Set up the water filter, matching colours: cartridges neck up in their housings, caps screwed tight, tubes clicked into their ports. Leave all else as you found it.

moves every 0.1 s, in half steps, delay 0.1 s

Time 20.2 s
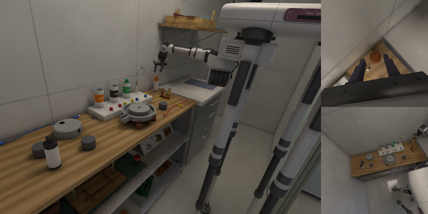C525 R501586611483591537591500542046e592537547

R492536508498500500500
R492556508
R496560506e496528502
R498550502e500518500
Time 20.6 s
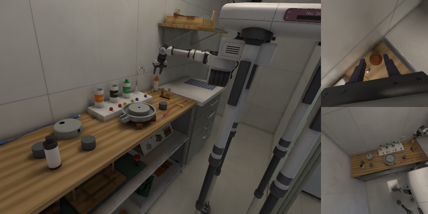C525 R500594612483591537591500542046e590542548

R500532500
R500514498
hold
hold
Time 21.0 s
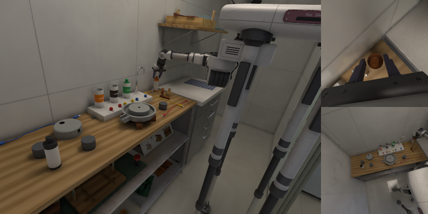C525 R500599612483591537591500542046e590544548

R500500500500500500460
R500500500500500500460
R500500500500500500460
hold
R500500502500500500460
hold
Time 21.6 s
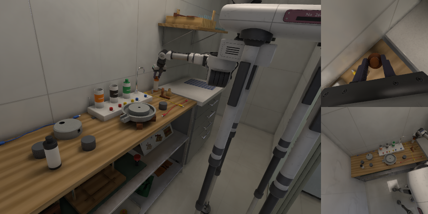C525 R500599612483591537591500542026e590544548

hold
hold
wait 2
R500480496
R498456486
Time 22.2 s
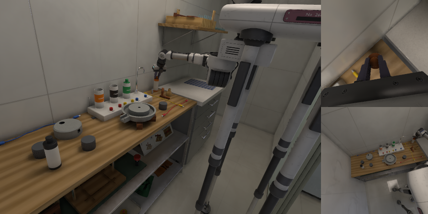C525 R500599612483591537591500542020e590544548

R495436458500498500500
R493434426500496500500
R492436406500496500500e528456491
R488442398500496500500e526454490
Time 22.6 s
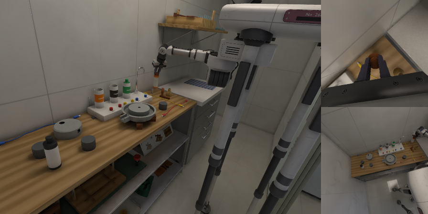C525 R499587602482591537590500544020e593539547

R484448394500494500500e516460492
R480458390e506470494
R476466388498494500500e496474496
R472474386498494500500e488472496
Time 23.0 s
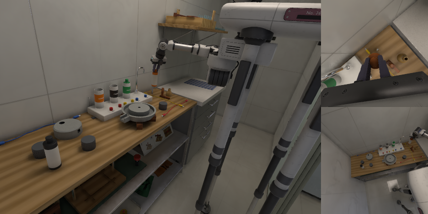C525 R496578581481591536588500547020e597531546

R466478387500494500500e478474498
R462480389500494500500e466476501
R456480391500494500500e452476501
R454480393498494500500e446478501
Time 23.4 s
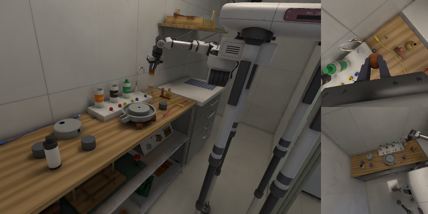C525 R489573558479591536586500550020e593525545

R448480393500494500500e434476499
R444480397500494500500e426476497
R438482399500494500500e416476494
R434482401498494500500e410478488
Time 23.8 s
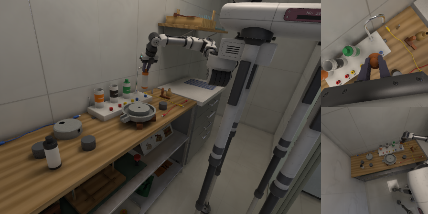C525 R477569534478591535584500554020e576519545

R430480405500494500500e404478482
R426480409500494500500e400480476
R422480413500494500500e399482472
R419480417500494500500e395502470
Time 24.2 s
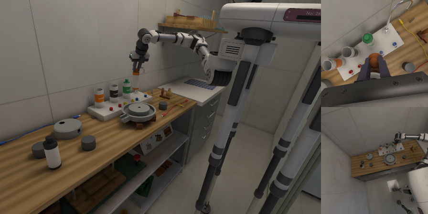C525 R462565515477591534582500558020e555515540

R415482422500494500500e393520468
R411484424500494500500
R409482428500494502500
R407480430500494502500
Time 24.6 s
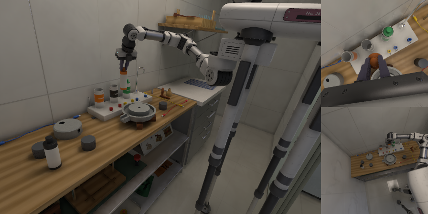C525 R445561500476591533579500561020e534517531

R403482436500494502500e409494432
R403484440502494500500e415494426
R415484450e431498433
R433486461500496502500e447500445
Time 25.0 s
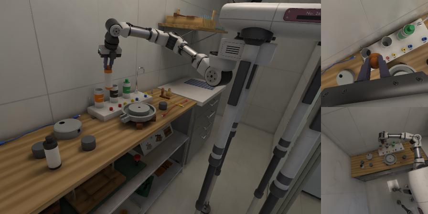C525 R428558488475591532577499563020e520517521

R462492481
hold
hold
R500500502
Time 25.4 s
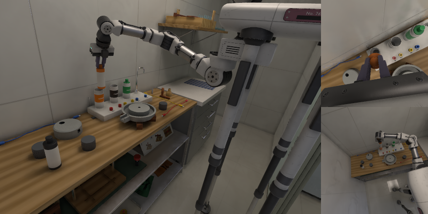C525 R421557485473591531576500564020e513517513

hold
R494500504
R486500510
R476504518
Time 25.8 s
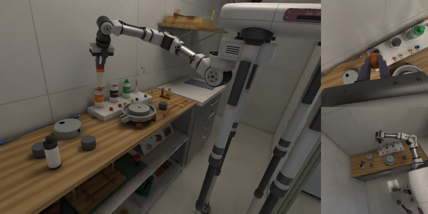C525 R420557486473591531577500564020e513517513

R470510523
R474518518498500500500
R486526510
R496542504
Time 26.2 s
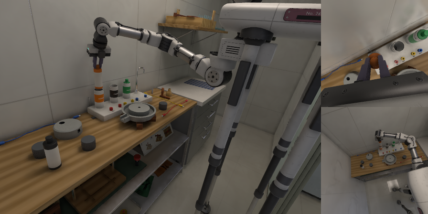C525 R415559489474592531577500564020e511519512

R500562502e500524512
R500582500e498532512
R500592500e496540512
R500590500e498542512
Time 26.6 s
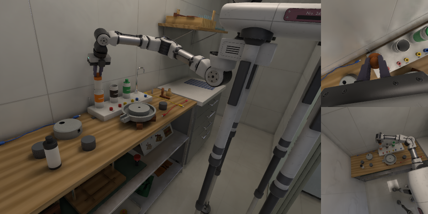C525 R415573489474591531577501564020e510524514

R500582502e496538508
R500564500
R500542500
R500522500500500500522
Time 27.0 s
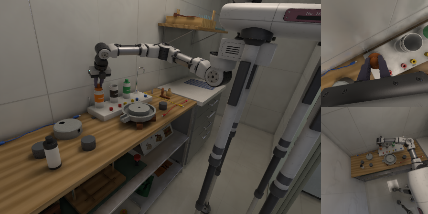C525 R415589489474592530576501564020e510533516

hold
R500502500
hold
hold
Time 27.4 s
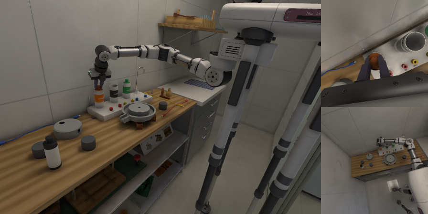C525 R415590489474592530576501564031e510534516

hold
hold
hold
hold
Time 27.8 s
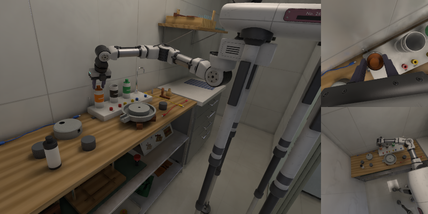C525 R415590489474592530576501564042e510534516

hold
R502478498
R506460492500498498504
R519458462496496494500e500472492
R535472429492492490500
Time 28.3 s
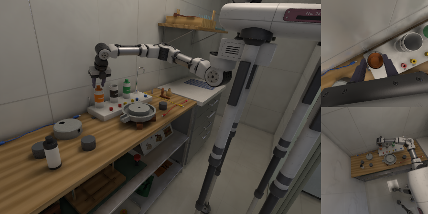C525 R416585488474592530576500565042e510531515

R546488407490490488500
R550502401490490486500
R552508397490490484500e484504480
R552508395488490484500e482502476
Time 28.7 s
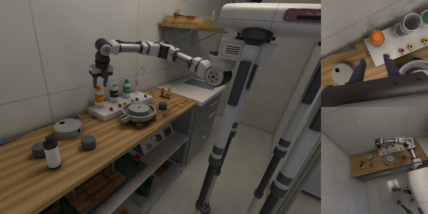C525 R425583470480596522572499570046e507531512

R552506397488488486500e482504476
R552506397488488486500e480512474
R550506397488488486500e477512470
R550506397486488486500e477512468
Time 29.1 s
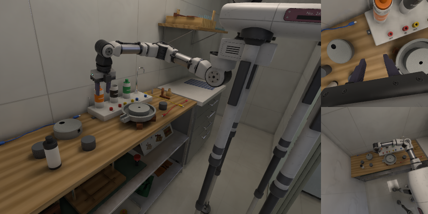C525 R436584449489598513565498576046e503532507

R552506397486490486500e477514466
R552506401488490486500e475516462
R544504413490490488500e479514466
R533504433490492492500e486512476
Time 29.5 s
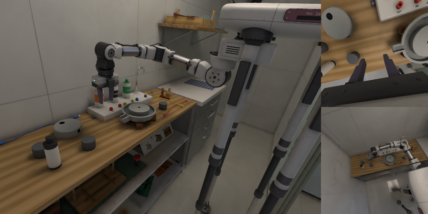C525 R446585429497600504559498580046e499535500

R519502462
hold
hold
hold
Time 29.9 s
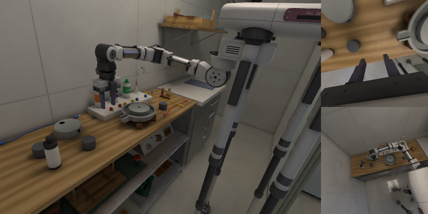C525 R450586422499600500557500582046e498536498

hold
hold
B500503500
B500508500
B500515500
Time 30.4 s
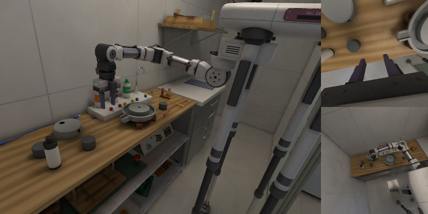C525 R449586421499600500557500582046e497536497

R500502498500500498500 B500521500
B500527501
B500532501
B500536501
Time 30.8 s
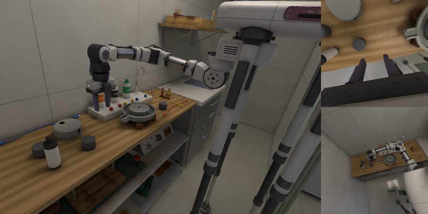C525 R444586414500600500557500582046e493536492

B500539500
B500542501
B500544501
B500545501
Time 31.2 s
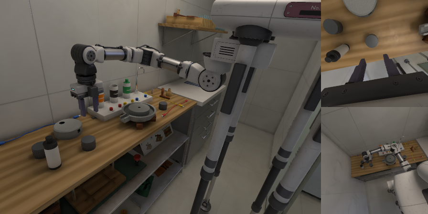C525 R435586400500600500557500582046e484536479

B501545501
B501544501
B500542501
B500540500
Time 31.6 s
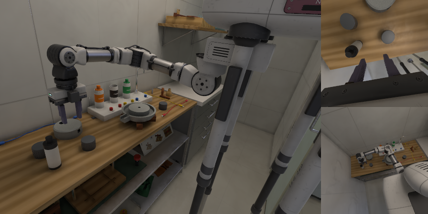C525 R425586385500600500557500582046e474536463

B500536500
B500532500
B500526501
B500521501
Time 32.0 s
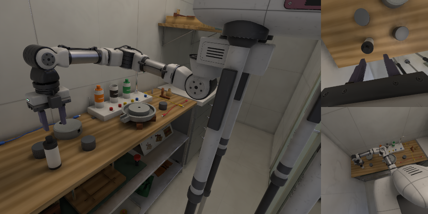C525 R417586373500600500557500582046e465536451

B500515501
B500509500
hold
hold
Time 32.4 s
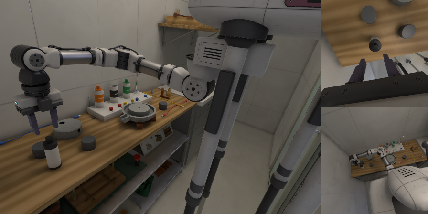C525 R414586368500600500557500582046e461536445

hold
hold
hold
R492516510
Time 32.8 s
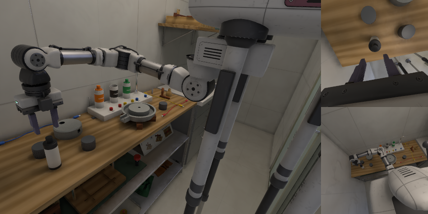C525 R414586368500600500557500582046e461536445

R484536520
R484558520500502500500
R490568510
R498556504e500526504
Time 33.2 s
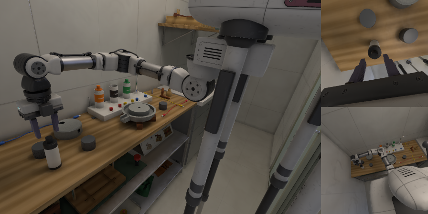C525 R411594371500600500557500582046e462539446

R500536500e500514502
R500514500e500500500
R500506500
hold
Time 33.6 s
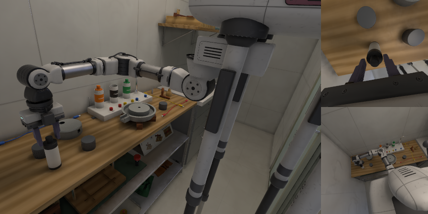C525 R411601372500600500557500582046e462543447

R500498500500500502460
R500500500500500500460
R500500500500500500460
hold
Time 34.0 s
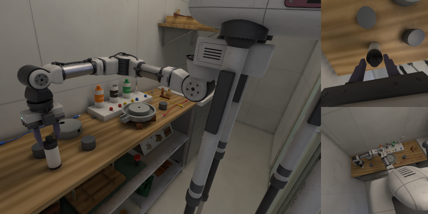C525 R411601372500600500557500582043e462543447

R500500500500500500464
hold
hold
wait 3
R500480502
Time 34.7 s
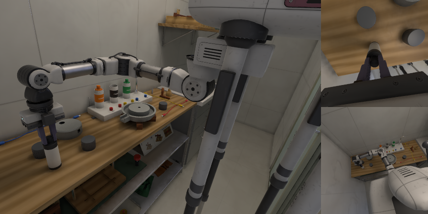C525 R411601372500600500557500582020e462543447

R502458510
R507438538
R513432566
R516430586e543466563
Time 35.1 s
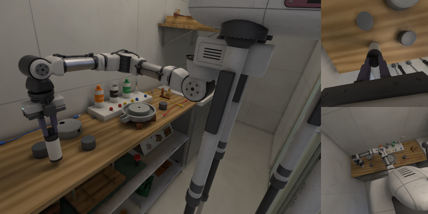C525 R412592376500600500557500582020e463540449

R520436592e549466565
R520444598500500500500e553472565
R520452600e557482565
R520464606e561486563
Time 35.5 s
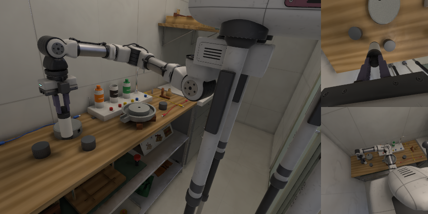C525 R416579398500600500557500582020e476533466

R522474608
R522478610
R522478610
R522478610e569490549
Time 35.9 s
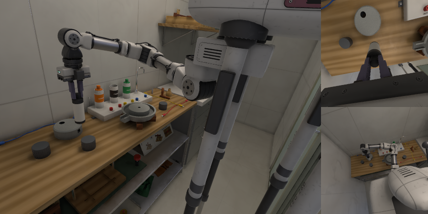C525 R420574417500600500557500582020e485533475

R522478610e573464541
R522478610e575464537
R522480610e569482533
R522480610e563496529
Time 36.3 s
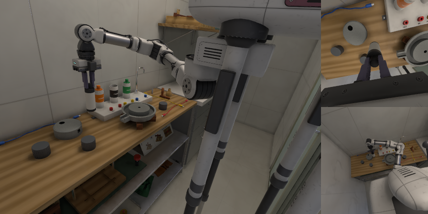C525 R425570442500600500557500582020e503528485

R522478610e558498525
R522478610e560482519
R522478610e558470513
R522478610502500502500e550472509
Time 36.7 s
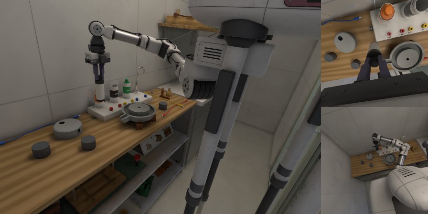C525 R429565464500600500557500582020e515525489

R522478610e542488509
R522478610e532494507
R522480610e526496506
R522480610
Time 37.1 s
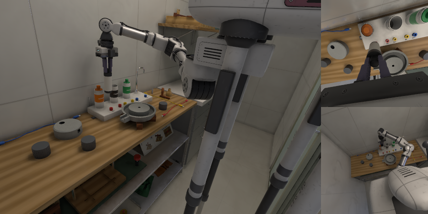C525 R433562484499600500557500582020e521523491

R522480608
R520482592
R515486572
R507492540
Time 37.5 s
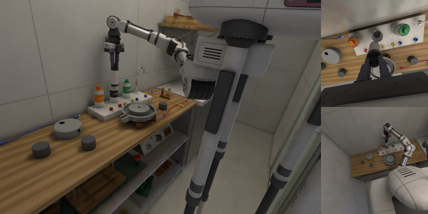C525 R437558505499600500557500582020e524523491

hold
R500500500
Re504490498
hold
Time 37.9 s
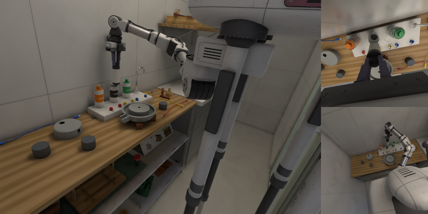C525 R438557507499600501557500582020e524523491

hold
hold
R490500508
R480502516
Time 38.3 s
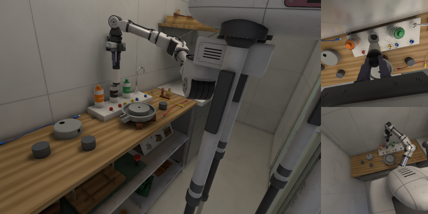C525 R437557508499600501557500582020e524522491

R474508520
R474516520498500498500
R482524514
R492534506500500500500
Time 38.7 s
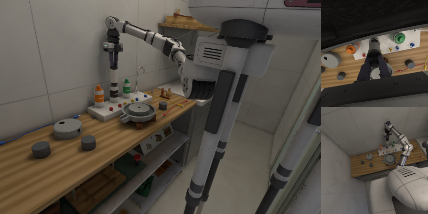C525 R433559511500600499557500582020e519524490

R498552502
R500572500e512534512
R500588500e512540512
R500590500e514540510
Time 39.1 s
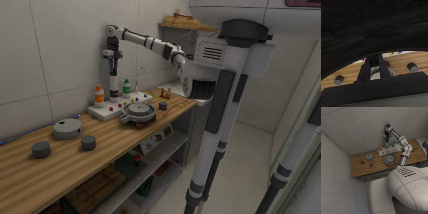C525 R432574512500600500557500582020e519531492

R500584500
R500572500
R500550500
R500530500500500500522
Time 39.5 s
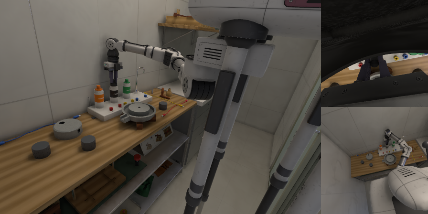C525 R432589512500600500557500582020e521539493

R502514500
hold
R500500500
hold
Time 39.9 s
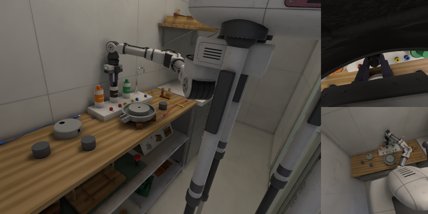C525 R432591512500600500557500582035e521540493

hold
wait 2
R502478498
R502458490500500500540
R501454456500498500540e510470498
